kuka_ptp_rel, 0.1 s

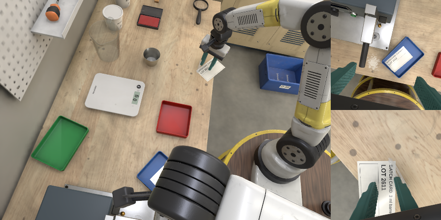R joints 40 21 -10 110 -4 43 -112, 394 -522 34, 0 0 -100, 91 -42 0, 32. L joints -17 8 -2 86 -9 88 16, 509 101 342, 0 0 -100, 0 -100 0, 110. Camera 557 133 863, -2 -42 -91, -98 -17 10

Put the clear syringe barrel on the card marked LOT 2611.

R: PTP_REL {A1 0.35, A2 0.52, A3 1.02, A4 -0.84, A5 -0.35, A6 0.20, A7 -2.90}
